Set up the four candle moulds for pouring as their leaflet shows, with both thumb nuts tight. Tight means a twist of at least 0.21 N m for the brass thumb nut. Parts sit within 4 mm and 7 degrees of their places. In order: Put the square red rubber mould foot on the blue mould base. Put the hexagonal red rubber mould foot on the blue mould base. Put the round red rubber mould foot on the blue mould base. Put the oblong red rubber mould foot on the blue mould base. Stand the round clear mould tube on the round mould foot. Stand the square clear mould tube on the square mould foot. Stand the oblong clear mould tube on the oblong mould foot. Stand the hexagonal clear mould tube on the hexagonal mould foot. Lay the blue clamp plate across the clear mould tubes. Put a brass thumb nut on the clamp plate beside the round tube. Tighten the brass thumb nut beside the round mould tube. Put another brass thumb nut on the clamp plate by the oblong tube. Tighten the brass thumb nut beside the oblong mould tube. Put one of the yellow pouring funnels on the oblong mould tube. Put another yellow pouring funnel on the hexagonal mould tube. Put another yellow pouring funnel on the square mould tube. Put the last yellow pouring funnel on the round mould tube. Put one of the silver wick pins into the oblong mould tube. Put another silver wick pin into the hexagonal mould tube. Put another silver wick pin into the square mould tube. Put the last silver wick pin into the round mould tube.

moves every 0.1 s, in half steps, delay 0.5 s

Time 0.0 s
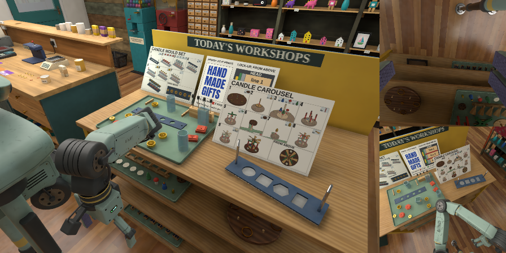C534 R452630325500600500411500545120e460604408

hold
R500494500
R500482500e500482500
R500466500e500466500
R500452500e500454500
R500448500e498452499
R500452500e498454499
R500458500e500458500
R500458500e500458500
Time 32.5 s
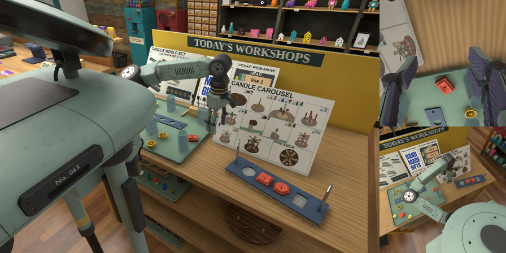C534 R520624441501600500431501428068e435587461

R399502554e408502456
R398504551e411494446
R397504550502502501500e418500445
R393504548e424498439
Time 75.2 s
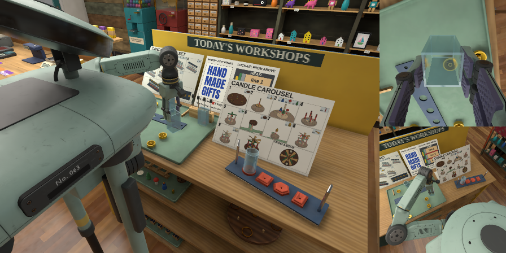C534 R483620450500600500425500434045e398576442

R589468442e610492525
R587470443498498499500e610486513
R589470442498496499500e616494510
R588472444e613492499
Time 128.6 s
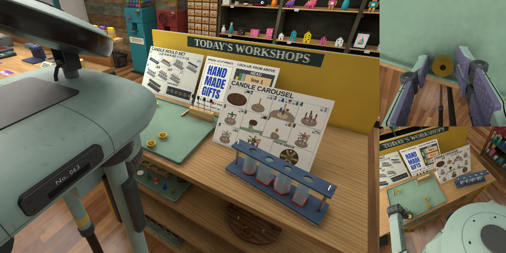C534 R408655472500600500598500481038e359602396

hold
hold
hold
hold
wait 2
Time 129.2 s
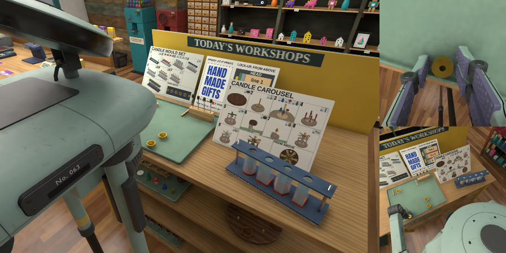C534 R408655472500600500598500481031e359602396

hold
hold
R500482500
R503462499
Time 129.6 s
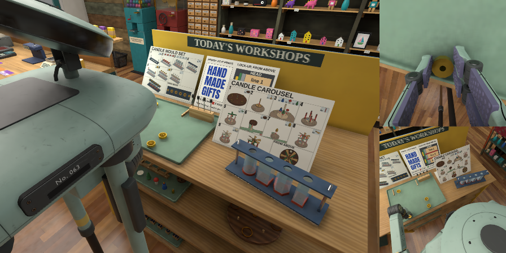C534 R408655472500600500598500481028e359602396

R515442497
R532432495
R562440491499498502500
R587454487
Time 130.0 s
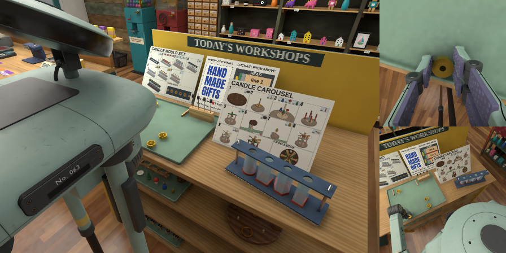C534 R408655472500600500598500481028e359601396

R601464483500496500500
R605464480
R605466480499496497500
R606466479
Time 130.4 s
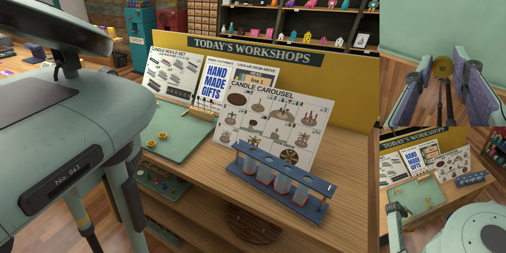C534 R413643471500600500598500481028e361594399

R602468477498498499500e542478565
R603468475500498500500e546490574
R604472473500496500500e548498577
R603474471e557496578
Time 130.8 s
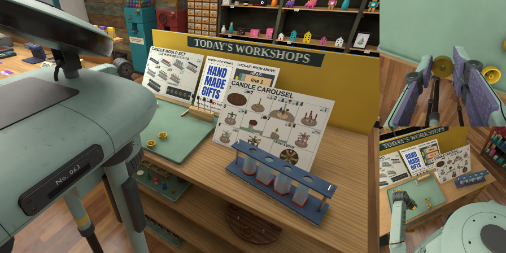C534 R434635467499600500599501484028e368584410

R603474468499498497500e567486569
R604474466499496497500e573490570
R600478464e578490566
R602480461500498500500e587498569
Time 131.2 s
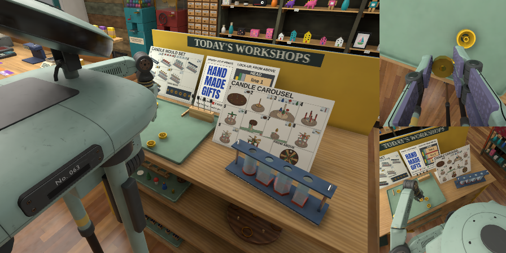C534 R456628462499600500599501486028e378581424

R600482457500496500500e590494560
R600484453e597500556
R598486452e598494546
R599488450499498497500e606502543
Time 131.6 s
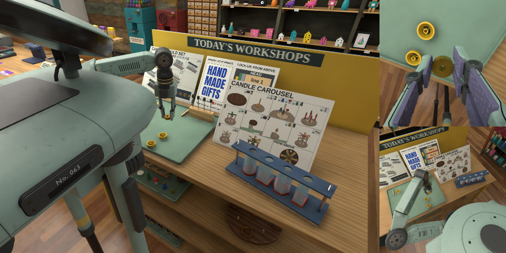C534 R478622455500600500599500488028e394578440

R595490448501496498500e604494531
R594492447501496498500e608498524
R596492443500496500500e612500517
R594494442e610498508
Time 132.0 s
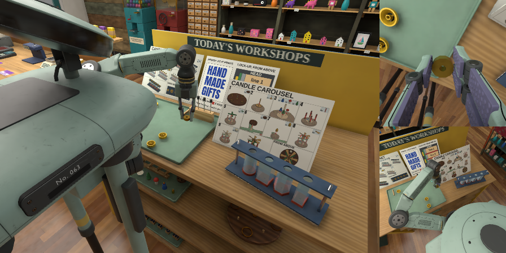C534 R500619446499600500600501490028e415577451

R587498446499498497500e606512507
R579500448499498497500e596512501
R567510457e576504492
R552514467501498498500e554498489
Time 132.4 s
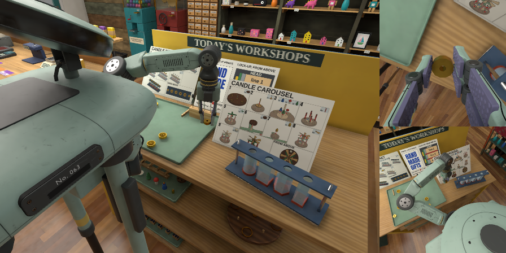C534 R523616433499600500600501493028e439576457

R532518479
R517518489
R507512495
hold
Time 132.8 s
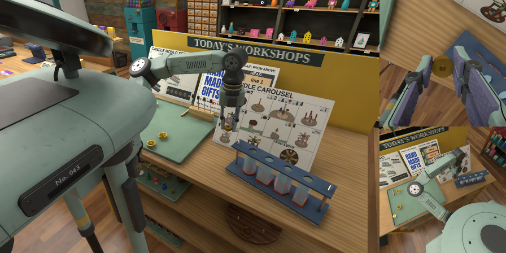C534 R538616423499600500600501494028e460577456

hold
hold
hold
R499504502
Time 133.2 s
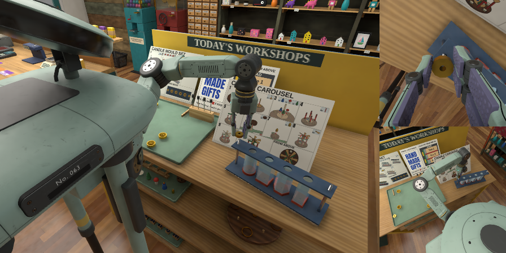C534 R545620419500600500600500495028e465578456

R499506502
R500508500
R500510500
R500512500
R500512500
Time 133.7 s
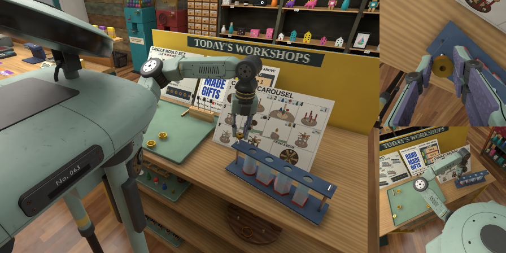C534 R545620419500600500600500495028e464578456

R500500500
R500494500
hold
hold
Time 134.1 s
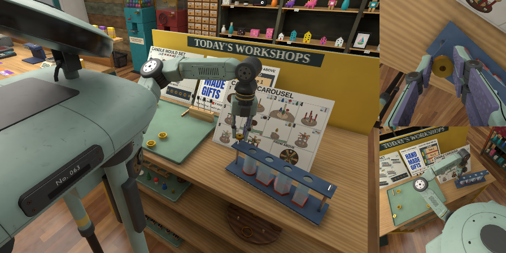C534 R545622419500600500600500495028e464579456

hold
hold
hold
hold
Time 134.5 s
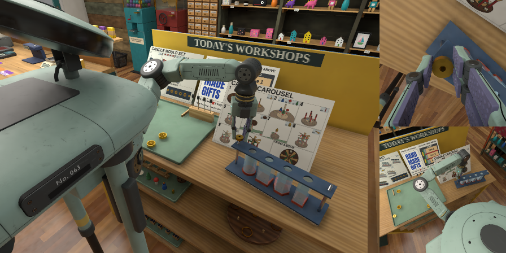C534 R545622419500600500600500495027e464578456

hold
R500502500
R500506500
R500510500
R499510502
R499510502
R500510500
R500508500
R500506500
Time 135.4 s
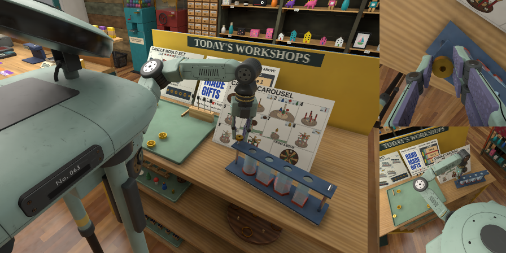C534 R545623419500600500600500495027e464579456

R499504502
R499504502
hold
hold
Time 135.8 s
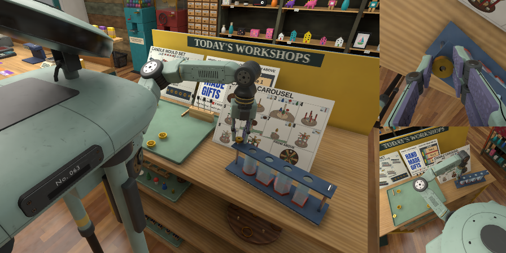C534 R545625419500600500600500495027e464580457

hold
hold
R500500500
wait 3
R500500500500500500515
R500500500500500500510
hold
R500500500
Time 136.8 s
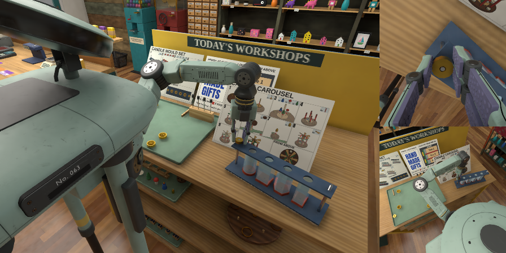C534 R545626419500600500600500495027e464580457

hold
hold
R498500495
R498500492
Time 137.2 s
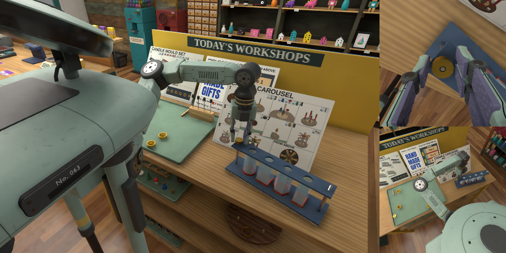C534 R545626419500600500600500495037e464580457

R498500492
R498500495
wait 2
R502500501499500502480
hold
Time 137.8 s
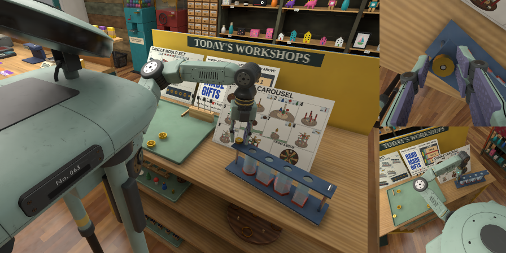C534 R544626417500600500600500495037e464579457

R500500500
hold
hold
hold
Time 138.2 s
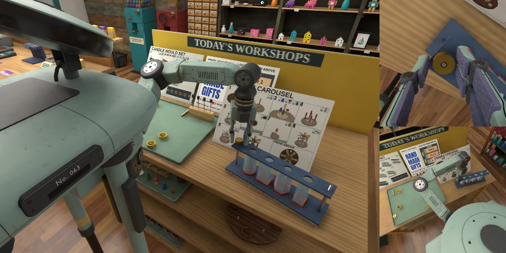C534 R544626417500600500600500495037e465579457

hold
R498500499500508500500
R498500499500524500500
R498500499500554500500
